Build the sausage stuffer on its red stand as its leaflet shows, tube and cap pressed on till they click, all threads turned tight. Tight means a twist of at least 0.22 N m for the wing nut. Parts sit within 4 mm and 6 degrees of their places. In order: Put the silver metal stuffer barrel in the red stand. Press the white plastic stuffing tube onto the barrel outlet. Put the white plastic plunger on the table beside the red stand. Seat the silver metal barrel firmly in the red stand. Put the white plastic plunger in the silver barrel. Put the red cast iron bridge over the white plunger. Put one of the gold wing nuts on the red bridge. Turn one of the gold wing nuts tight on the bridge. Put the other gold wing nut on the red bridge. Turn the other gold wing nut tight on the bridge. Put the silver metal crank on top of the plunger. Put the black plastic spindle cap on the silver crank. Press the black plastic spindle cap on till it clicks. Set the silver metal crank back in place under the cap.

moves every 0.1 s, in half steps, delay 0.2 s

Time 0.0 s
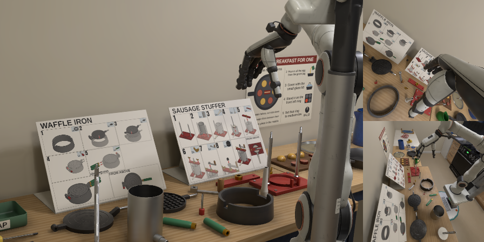C514 R567572669501600500439500580136t521485675i530648677m506649678r482650673l460647646e595540546

hold
B500496500
B500486500
R503500501 B500473500
B500461500
B500451500
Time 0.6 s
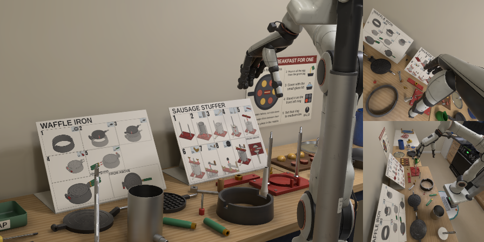C514 R569572670501600501439500580136t521485675i530648677m506649678r482650673l460647646e597540548

B500443500
B500438500
B500438500
B500441499
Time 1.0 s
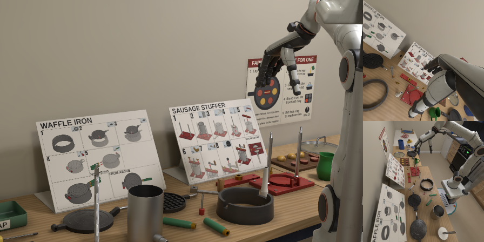C514 R588572684501600500439500580136t521485675i530648677m506649678r482650673l460647646e613540560

B500446499
B500455500
B500465500
B500477500
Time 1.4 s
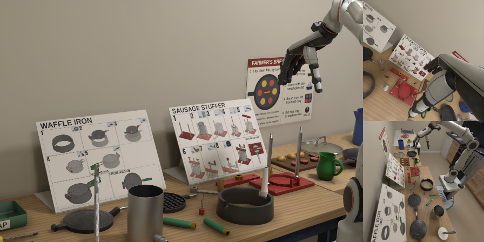C514 R608572700501600500440500580136t521485675i530648677m506649678r482650673l460647646e633540576

hold
hold
hold
hold
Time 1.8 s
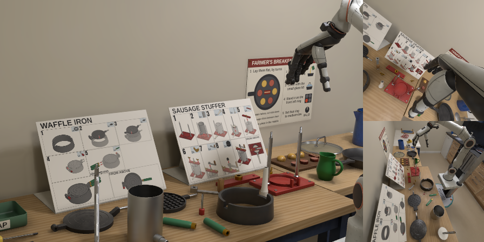C514 R614572705501600500440500580136t521485675i530648677m506649678r482650673l460647646e642540582

hold
hold
hold
hold
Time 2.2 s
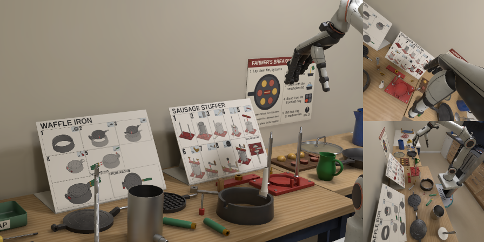C514 R614572704501600500440500580136t521485675i530648677m506649678r482650673l460647646e642540582

Rr500498500
Ri502500500m501500500r500472500l501489505
Ri503500500m502500500r501427480l505450508
Ri503500500m503500500r503415438l510415480
Rr503447427l509427438
Rr502484454l505468436
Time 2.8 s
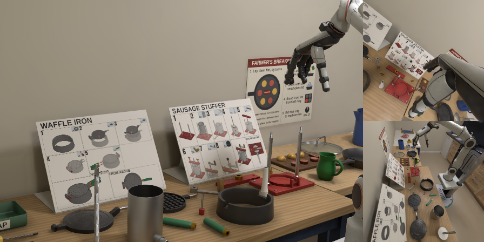C514 R614572704501600500440500580136t521484675i532648677m507649678r483589661l463609655e642540582

Rl500498465
Rr501500497l500502490
R499500498t500502501i500494501m500497500r500501494l501500496
R490502491t500505501i500492501m500495500
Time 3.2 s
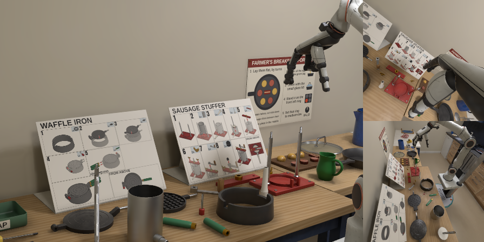C514 R614572704501600500440500580136t521484675i533648677m509649678r486556600l470555588e642540582

R478506478500498500500t500506501m500495500l500500499
R456512460500494500500t500507501i500498500m500495500
R438518445500492500500m500495500
R427520437500492500500
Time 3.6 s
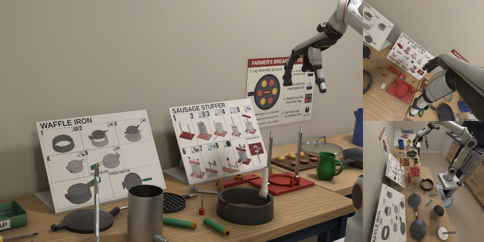C514 R610573701501600500439500579131t522489676i533640678m509644678r486557594l470555584e642540580

R424520433500490500500
R424520435501488502500
R424520435499488503500
R426522435499486503500t500498500i500498500m500498500
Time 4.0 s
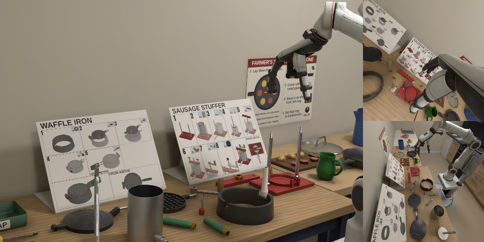C514 R594578688502600501433501574124t522494678i533640678m509640678r486557594l470555584e645542571

R424522433499484503500t500499500i500499500m501500500
R424522433499486503500
R424522435499486503500t500501499m500501500
R424522435499484503500
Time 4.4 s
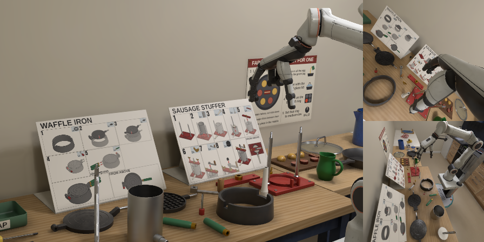C514 R577583673502600501426501567124t522493677i533639678m509639678r486557594l470555584e651543566

R424520435499482503500
R424522435499482503500
R424522435497484503500
R424522435497484503500
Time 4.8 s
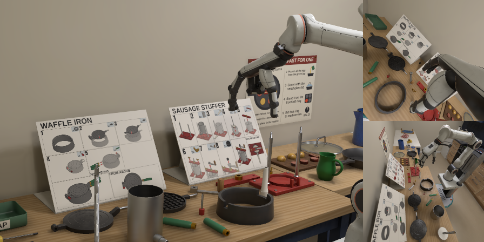C514 R560587659502600501418501558124t522493676i533639678m509640678r486557594l470555584e657544567

R424524435499482503500
R424524435499482503500
R423524436497484503500
R423524436497484503500
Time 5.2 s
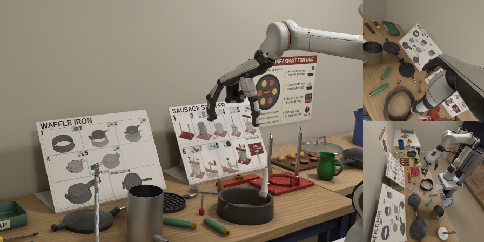C514 R543593645502600501412501547124t522493676i533639678m509640678r486557594l470555584e658543573

R425524437499484503500
R425524437499484503500
R423524436497484503500
R425524437498484505500
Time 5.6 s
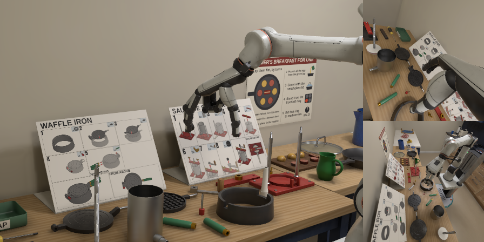C514 R526598630502600501407502536124t521493676i533639678m509640678r486557594l470555584e654541580

R425526437498486505500
R426528439497486503500
R426530439499488503500
R423532438499488503500
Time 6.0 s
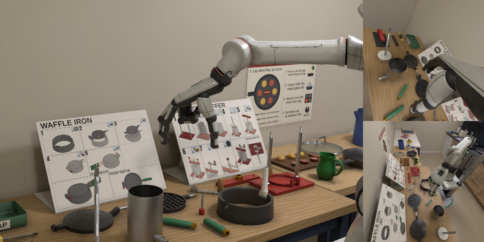C514 R509604616501600501403501525124t521493676i533639678m509640678r486557594l470555584e644540585

R426532439497488503500
R430538444497490503500
R435546447499492504500
R455548463499494504500
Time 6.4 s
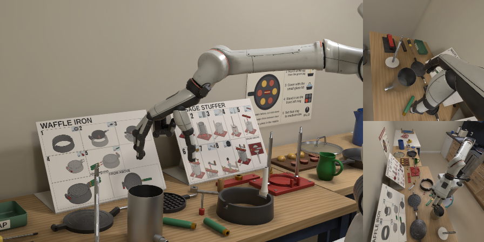C514 R492611602502600500401502516124t521493676i533639678m509640678r486557594l470555584e630541587

R473546478
R489534493497498503500
R498518501
R501506504
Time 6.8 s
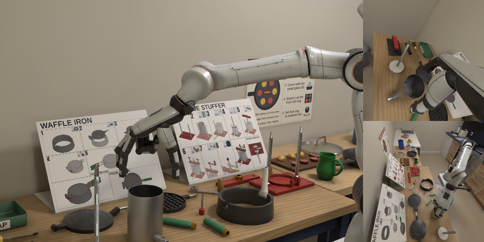C514 R483622595501600501401501512124t521493676i533639678m509640678r486557594l470555584e620543587

hold
hold
hold
hold
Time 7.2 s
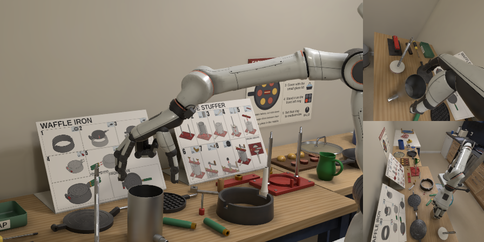C514 R483623595500600500401500511124t521493676i533639678m509640678r486557594l470555584e619543588

hold
R505496502
hold
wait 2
R499508498
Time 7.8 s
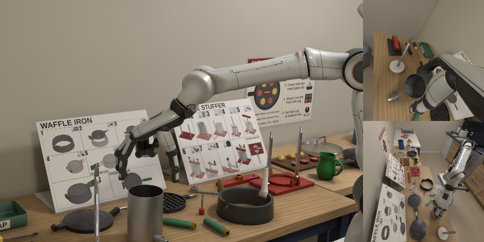C514 R483623595500600500401500512124t521493676i533639678m509640678r486557594l470555584e620543588

R498522494502498499500
R497542492
R498552494
R501558497
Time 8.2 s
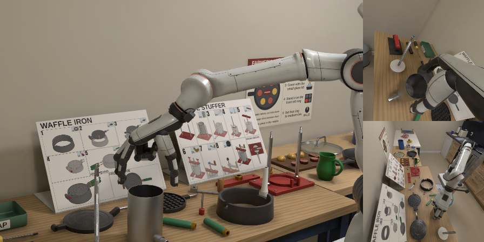C514 R482627594501600500401501511124t521493676i533639678m509640678r486557594l470555584e619543588

R502552499499500503500t500504500i501498500m500497500
R503536501t500506500i501496500m500495500
R503518501t500506500i500496500m500495500
R503508501t500506500i500496500m500495500
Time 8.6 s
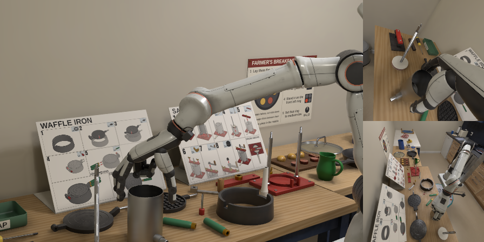C514 R482639594500600500401500510120t522496676i534637678m509638678r486557594l470555584e615544588

Rt500506500i500496500m500495500
Rt500506500i500496500m500495500
Rt500506500i500496500m500495500
Rt500505500i500496500m500495500
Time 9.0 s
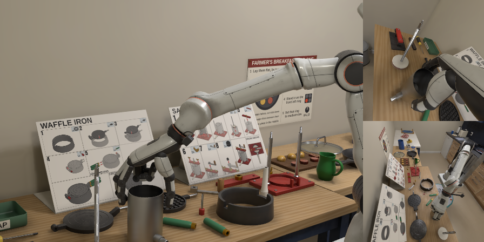C514 R482641594500600500401500510106t522504676i534632678m509631678r486557594l470555584e615544588

Rt500505500i500496500m500495500
Rt500505500i500496500m500495500
Rt499500500i500496500m501500500
Rt500505500i500498500m500498500
Rt501517500i499493500m500492499r500501497l501501497
Rt501529498i499488500m499486498r500500496l501501496
Rt502532497i499485500m500485498r500500496
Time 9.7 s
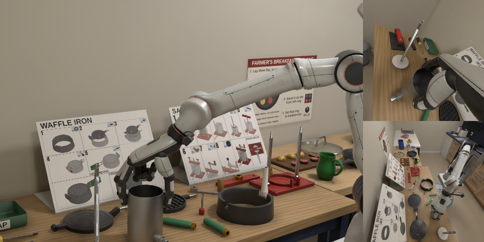C514 R482641594500600500401500511095t521509676i534626678m509626678r486557594l470555584e615544588

R502496499t502532497i499484500m500483498r500500496l501501496
R502486499r500500496
R504472499r500501496l500501497
R509442497r500501496l500501497
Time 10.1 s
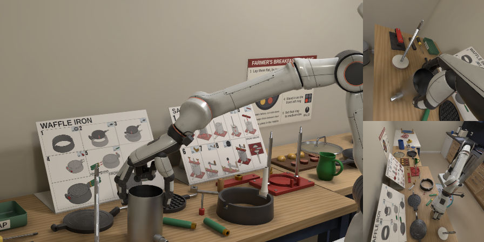C514 R482641594500600500401500510091t521512677i534625678m509624678r486557589l470557580e615544588

R521418493
R535402490r500501496l500501497
R545400490
R553400494r500501497l500501497
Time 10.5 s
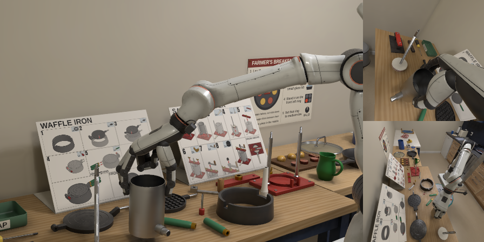C514 R484630593499600500401499511091t522511677i534625678m509624678r486557584l470558576e620543587

R559404499
R565408505499502498500r499502498
R569410510
R571414515
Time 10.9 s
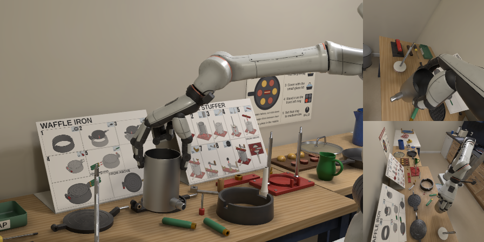C514 R494610592499600500401499511091t522511677i534625678m509624678r486558581l469559572e633541586

R572418519
R576422524501502496500
R578424528
R580430534499502498500
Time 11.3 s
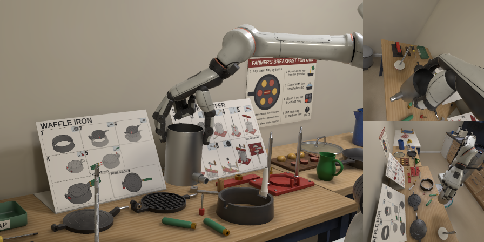C514 R509592595498600500401498512091t522511677i534625678m509624678r486560580l469560572e647541585

R582434539
R582442546
R583444549501502496500
R584450553
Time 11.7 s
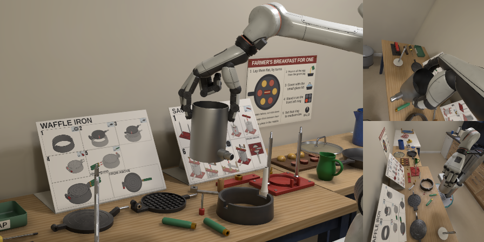C514 R526577601498600500401498514091t522511677i534625678m509624678r486560580l469560572e659542582

R583454556501502497500
R581460563501502497500
R582466565
R579476568501502496500
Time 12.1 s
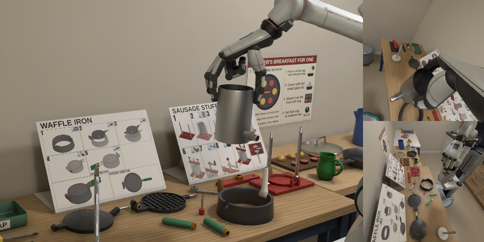C514 R544567613499600500401499515091t522511677i534625678m509624678r486560580l469560572e666545574

R575480569
R569486571501502497500
R567492572
R569498577501504496500
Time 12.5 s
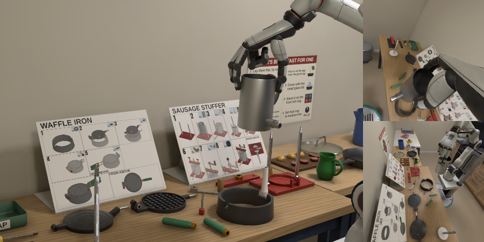C514 R562561627499600500401499516091t522511677i534625678m509624678r486560580l469560572e664546565

R566504581
R566510585
R565516588501502497500
R561524589
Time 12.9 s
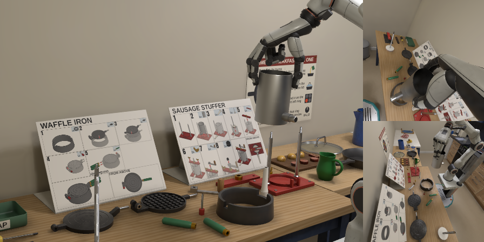C514 R576561643499600500402499518091t522511677i534624678m509624678r486560580l469560572e655545560

R557530590501502496500
R550536588499504496500
R547542587
R544548589501502497500
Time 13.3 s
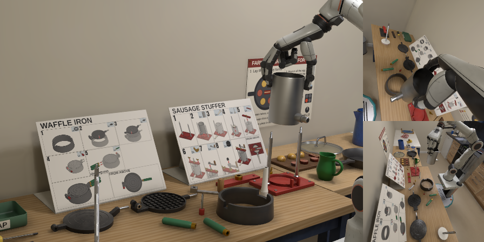C514 R590566661499600500402499519091t522511677i534624678m509624678r486560580l469560572e646542567

R539554586501502497500
R534560586
R529566583502502499500
R521568579
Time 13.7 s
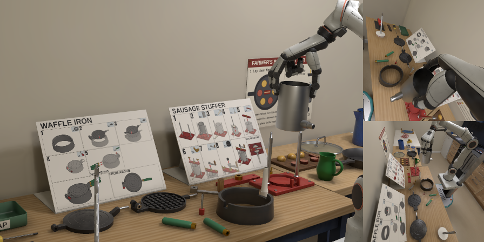C514 R599576680499600499402500521091t522511677i534625678m509624678r486560580l469560572e642541579

R516572575502502499500
R511578573
R504582566502504499500
R498586560
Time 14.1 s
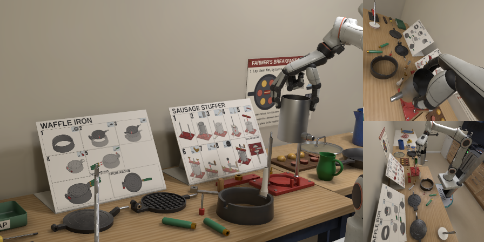C514 R604592697500600499402500521091t522511677i534624678m509624678r486560580l469560572e641541593

R492588556
R487592547
R485592537
R489574523504502501500
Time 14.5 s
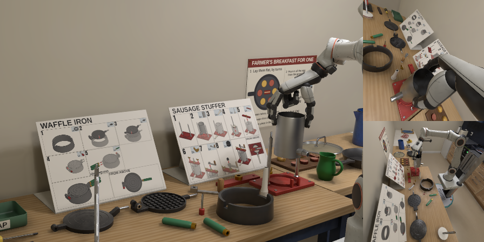C514 R604611711500600499403501523091t522511677i534624678m509624678r486560580l469560572e641543605

R494550508
R498530501
R501516497
R501504497
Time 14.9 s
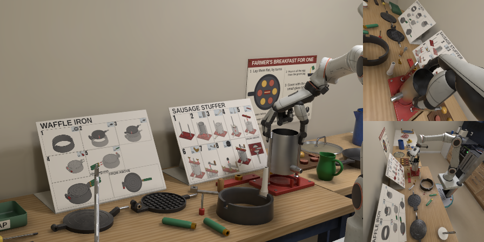C514 R602628717500600499403500523091t522511677i534625678m509624678r486560580l469560572e640544612

hold
hold
hold
hold
